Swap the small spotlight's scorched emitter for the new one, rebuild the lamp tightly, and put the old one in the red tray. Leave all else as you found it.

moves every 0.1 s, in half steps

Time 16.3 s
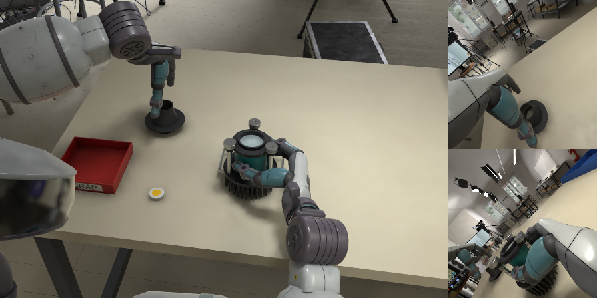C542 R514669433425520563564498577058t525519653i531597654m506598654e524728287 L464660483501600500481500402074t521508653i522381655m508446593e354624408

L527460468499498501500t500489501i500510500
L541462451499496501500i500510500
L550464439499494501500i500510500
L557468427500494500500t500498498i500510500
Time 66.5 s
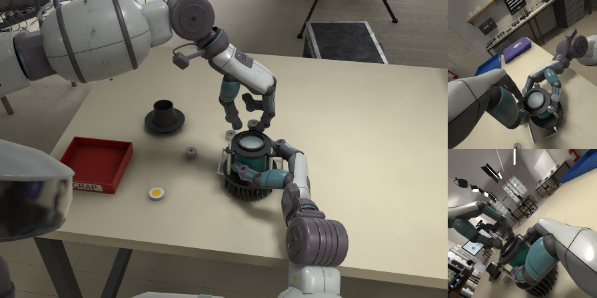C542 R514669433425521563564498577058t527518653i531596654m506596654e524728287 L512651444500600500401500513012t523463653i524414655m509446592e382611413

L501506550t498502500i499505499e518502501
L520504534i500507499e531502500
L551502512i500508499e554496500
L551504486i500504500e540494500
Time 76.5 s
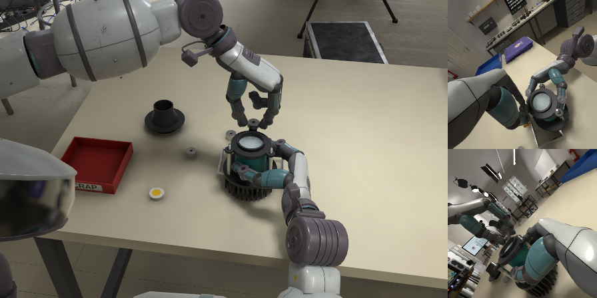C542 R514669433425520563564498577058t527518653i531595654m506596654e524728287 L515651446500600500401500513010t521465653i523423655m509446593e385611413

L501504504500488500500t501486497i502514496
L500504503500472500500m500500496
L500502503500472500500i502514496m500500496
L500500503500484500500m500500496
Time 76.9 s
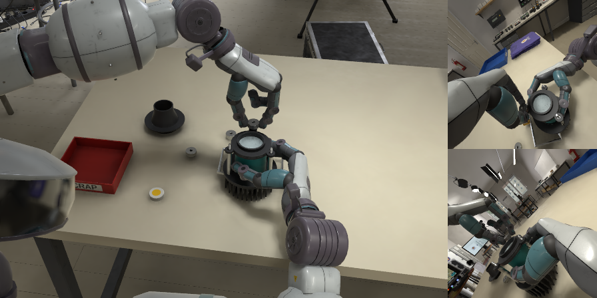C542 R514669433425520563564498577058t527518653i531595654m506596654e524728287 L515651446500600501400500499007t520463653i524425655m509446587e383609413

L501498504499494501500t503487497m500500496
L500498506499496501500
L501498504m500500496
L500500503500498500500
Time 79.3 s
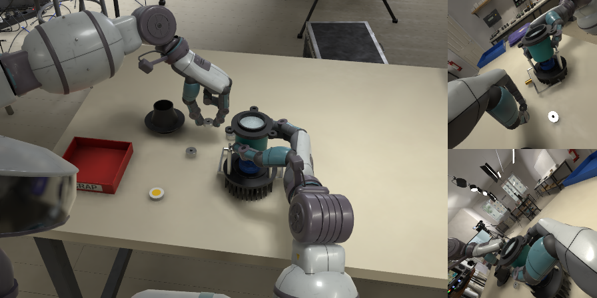C542 R514654434425521563564500577058t523518653i529596654m505597654e527726299 L490671470500600500400500508008t522463653i524425655m509445578e373623412

R510426499t504542489e529482558 L489552511500504500500
R521440496 L493540504t501492499i501508498
R542462492 L499526501t500499500i500501500
R565480489e545484495 L500516500t500501500i500499500
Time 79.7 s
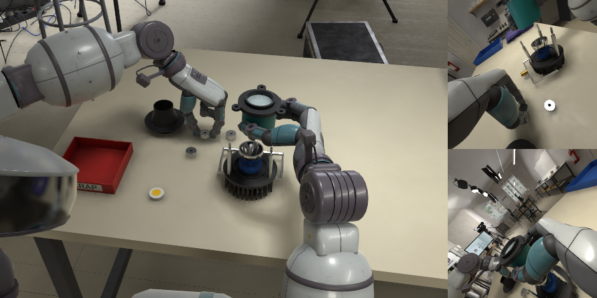C542 R518642433425522563564500577058t524518653i529596654m505597654e535722308 L488680472500600500401500510009t521464653i524424655m509445578e373628411

R583492488e548484480
R593498486e550484473 Li500499500
R599500486e551484472 Lt501500500i500498500
R599500486e548482475 L501502499t500503500i499495500
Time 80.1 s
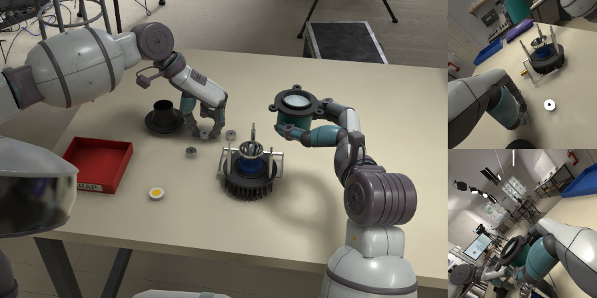C542 R536640430425521563564500577058t524518653i529596654m505597654e545719303 L488680472500600500400500510011t521466653i524424655m509445578e373628411

R592500488e541484479 L501492499t501507500i499488500m500500502
R579500489e534486483 L500480500t500507500i498487500m500501508
R567498490e527488487 L500466500t500503500i499493500
R552498490 L499466499t500499500i500500499m500500508
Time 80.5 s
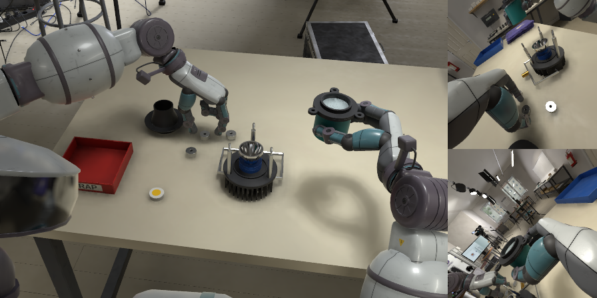C542 R553640428425521563564500577058t524518653i529596654m505597654e552715300 L489677472500600500400500510024t521473653i522412655m509446585e373626412

R541498493t504542489 L500478500t500497500i500503500m500500507
R530500496 L500494500t500497500m500500503
Lm499500503
Li500501500
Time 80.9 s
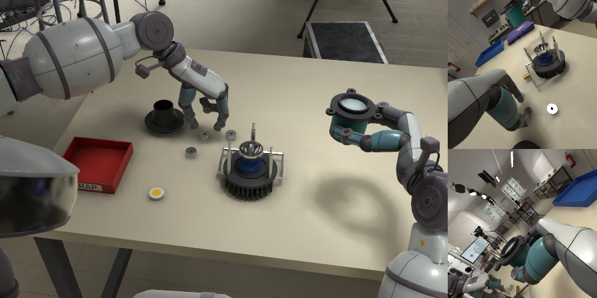C542 R560640427425521563564500577058t525518653i529596654m505596654e555714298 L489674472500600500400500510019t522470653i522414655m509446591e373625412

Lm500500502
hold
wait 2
L499498499
L499496496
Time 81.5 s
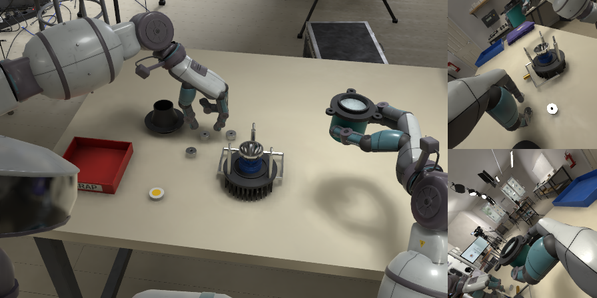C542 R559640427425521563564500577058t525518653i529596654m505596654e555714298 L489674472500600500401500510019t522469653i522414655m509446592e373625412

hold
hold
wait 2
Lt500504501i500495501m499500504
Lt499516502i500482502m498495524
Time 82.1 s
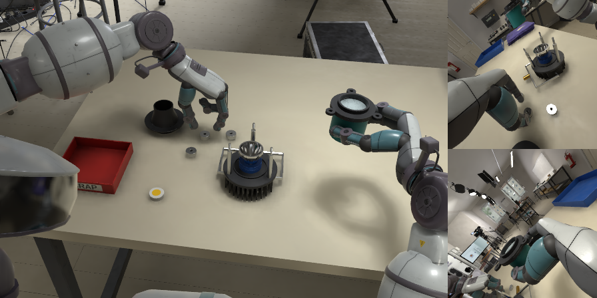C542 R559640427425521563564500577058t525518653i529596654m505596654e555714298 L488673471500600500400500510020t521470654i522413655m509446593e373624412

Lt500531501i503469501m497469551
Lt500537498i504466498m498440553
Lt501528496i505478497m499433533
Li505488497m500460509
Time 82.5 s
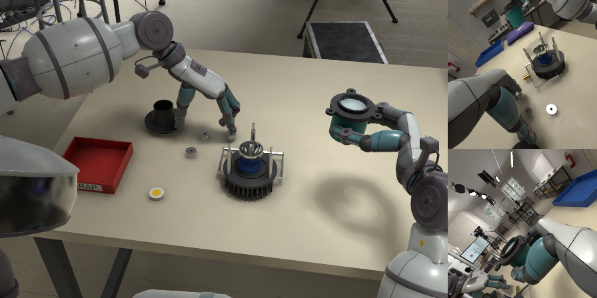C542 R559640427425521563564500577058t525518653i529596654m505596654e555714298 L488673471500600500400500510106t521509653i526375655m506390654e373624412

Lm500479501
Lm500492500
Lm500495500
hold
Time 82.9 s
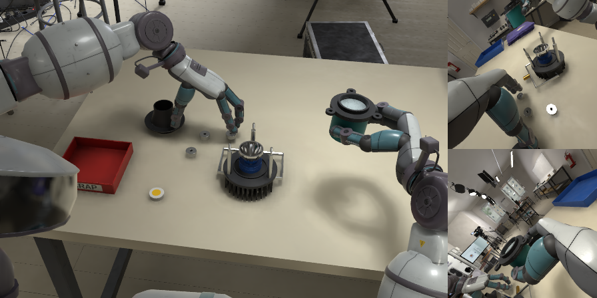C542 R559640427425521563564500577058t525518653i529596654m505596654e555714298 L488673471500600500400500510119t522514652i530375655m506370655e373624412

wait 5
L499484499t500491502i500500499m500503500e500486503
L500464497t500488502i500503500m500506500e496476501
L501442496t500486501i500506499m500509499e497466503
L506432492t499488500i500504498m500510500e499462501
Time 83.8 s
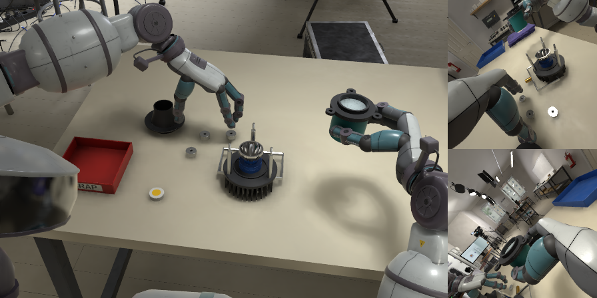C542 R559640427425521563564500577058t525518653i529596654m505596654e555714298 L489667471500600500400500510103t522502654i529381657m506376654e372621412

L511416486t499490500i500503498m500511500
L519408473t500490500i500504499m500511500
L531410455t500489500i500507500m500511500
L543422438500498500500t500490500i500510500m500510500e507454501
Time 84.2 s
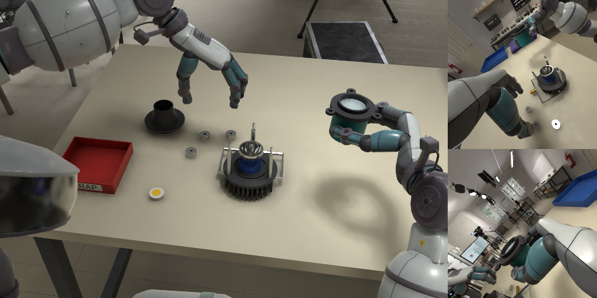C542 R559640427425521563564500577058t525518653i529596654m505596654e555714298 L492650466500600500400500510079t521489653i529388655m506390654e373612412

L553442422t500497500i500511500m500510500e510458501
L557462415t500498500i500511500m500505500e511468500
L557484413t500499500i500505500m500505500e516484501
L554500418t500502500i501500500m500501500e516490501
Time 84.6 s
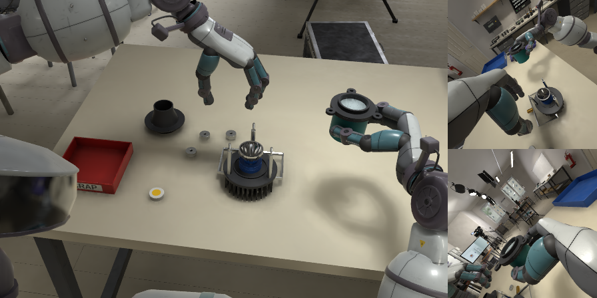C542 R559640427425521563564500577058t525518653i529596654m505596654e555714298 L503641449500600501400500509064t521484653i529400655m506399654e375605413

L546512429t500497500i500502500m500502500
L540514444t500500499i500502500
L530514456t500499500i500501500
L521512468t500494500i500504500m500503500
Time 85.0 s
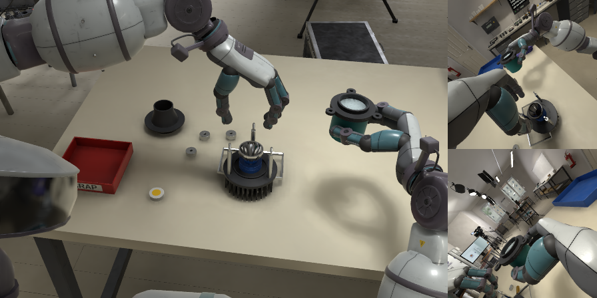C542 R559640427425521563564500577058t525518653i529596654m505596654e555714298 L512644437500600500400500509062t521483653i530401655m506401654e378605413

L511508483500498500500t500499500i500501500m500501500
L503504494
hold
Li500499500
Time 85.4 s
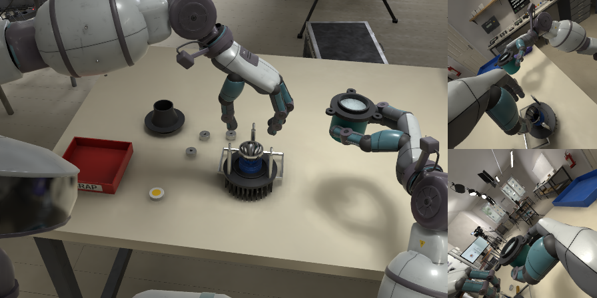C542 R559640427425521563564500577058t525518653i529596654m505596654e555714298 L513645435500600500400500508059t521482653i530402655m506402654e379605413

hold
Rt504542489m501485496 L500510500
L500528503
L500552503e494522500
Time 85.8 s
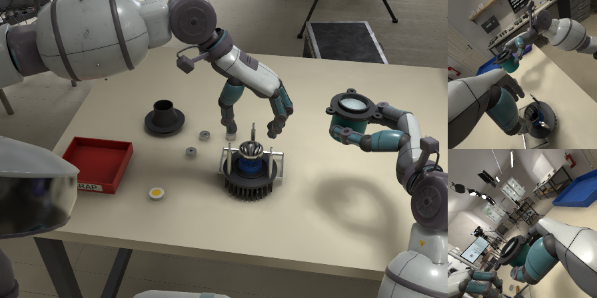C542 R559640427425521563564500577057t526518653i529596654m505596654e555714298 L513648435500600500400500508059t521482653i530402655m506402654e379606413

L501568504500498500500e494530500
L500572503e497534500
L500570500e497536500
L500556500t500497500i500503500m500504500e500530500
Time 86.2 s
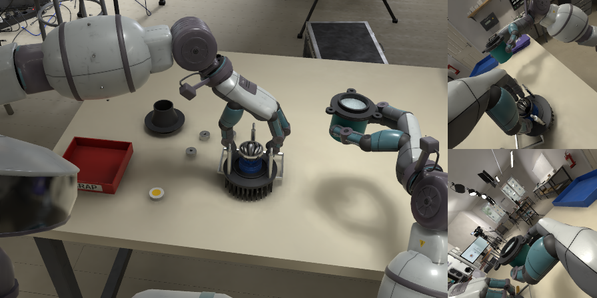C542 R559640427425521563564500577057t526518653i529596654m505596654e555714298 L513662435500600500400500507059t521482653i530402655m506402654e378613413

L499544499t500493500i500507500m500507500e500524500
L500526500t500490500i500510500m500510500e496514499
L500512500t500489500i500511500m500510500
Lt500490500i500511500m500510500
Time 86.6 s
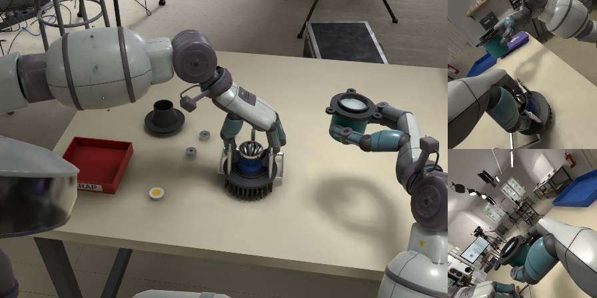C542 R559640427425521563564500577057t526518653i529596654m505596654e555714298 L513667435500600500400500507041t521474653i530411655m506414655e378616413

Lt501499499i500502499m500499499
Lt501495498i500504498m500497499
Lt502490498i500506498m500498499
hold
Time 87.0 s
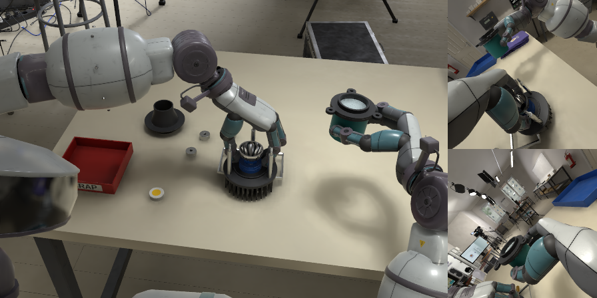C542 R559640427425521563564500577057t526518653i529596654m505596654e555714298 L513667435500600500400500507041t521473653i530410654m506413653e378616413

Lt501489499i500509499m500503500
Rt501542489
Li499511498m500502500
hold
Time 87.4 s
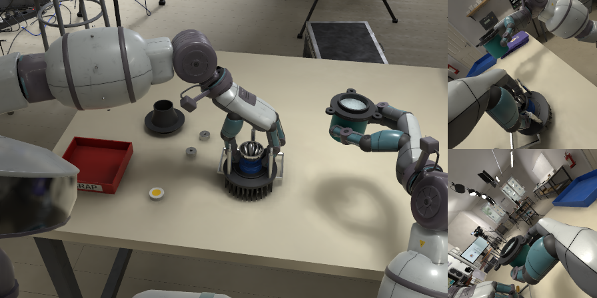C542 R559640427425521563564500577058t526518653i529596654m505596654e555714298 L513667435500600500400500507039t521473653i530410655m506416654e378616413

hold
L500492500
L500480500
L500466500
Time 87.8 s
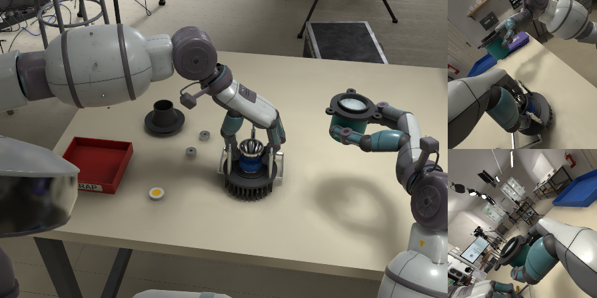C542 R559640427425521563564500577058t526518653i529596654m505596654e555714298 L513665435500600500400500507039t521473653i529410655m506416654e378616413

L500454500
L500436500e500464500
L500422500e503456500
L500416500e501454499
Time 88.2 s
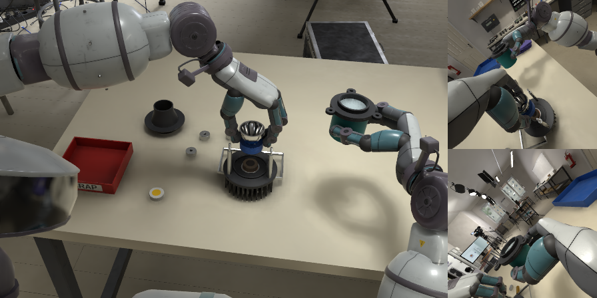C542 R559640427425521563564500577058t526518653i529596654m505596654e555714298 L513651435500600500400500507039t521473653i529410655m506416654e378609413

L500420503e507456499
L497436523
L496456544
L491486571
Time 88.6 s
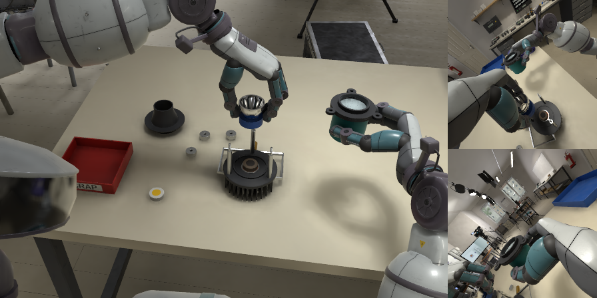C542 R559640427425521563564500577058t526518653i529596654m505596654e555714298 L512640441500600500400500507039t521473653i529410655m506416654e380603413

L490504589e525510503
L487524603e531518503
L487538609e535524502
L487548609e544530502
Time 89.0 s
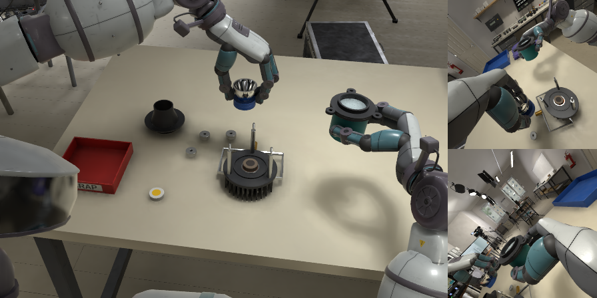C542 R559640427425521563564500577058t526518653i529596654m505596654e555714298 L510645462500600499400500507039t521473653i529410655m506416654e386606413

L487556606e552530502
L487562603e557532497
L488568599e566530496
L488574590e568528492
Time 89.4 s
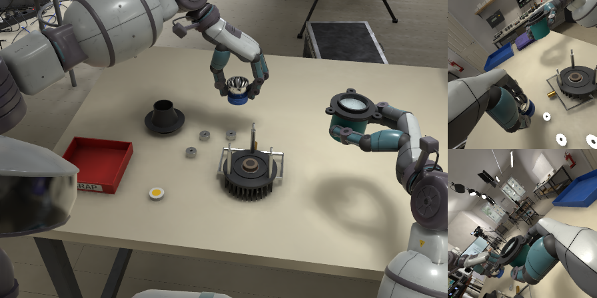C542 R559640427425521563564500577058t526518653i529596654m505596654e555714298 L507658482500600499400500508039t521473653i529410655m506416654e398613413

L491578582
L493574564
L497570545
L497560528
